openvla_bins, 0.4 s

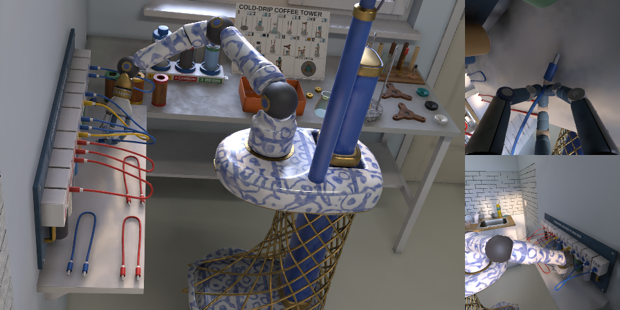R -402 -45 2023, -24 97 6, 59 9 80, 0, tips 0 -8 143, 6 5 142, -5 4 142. Base. Camera 1253, 14 -79 -59

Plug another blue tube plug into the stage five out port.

158 89 130 179 131 126 0 128 128 128 128 128 128 128 128 128 128 128 128
